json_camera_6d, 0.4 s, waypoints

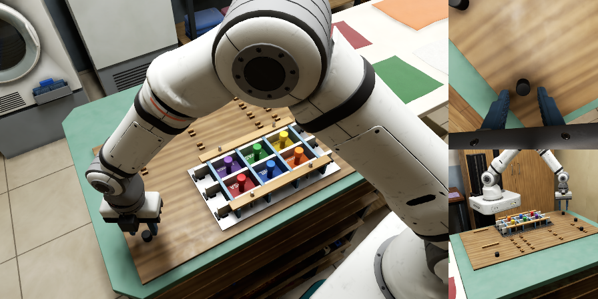R -179 177 730, 4 64 77, 100 0 -5, 38. Base. Camera 719, -5 -64 -77
{"arm": {"position": [-0.179, 0.177, 0.730], "rotation": [0.028, -0.769, 0.639, 0.999, -0.005, -0.050], "gripper": 0.038}, "base": [0.000, 0.000, 0.000]}

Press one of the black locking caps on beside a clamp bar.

{"arm": {"position": [-0.178, 0.193, 0.750], "rotation": [0.028, -0.769, 0.639, 0.999, -0.005, -0.050], "gripper": 0.038}, "base": [0.000, 0.000, 0.000]}
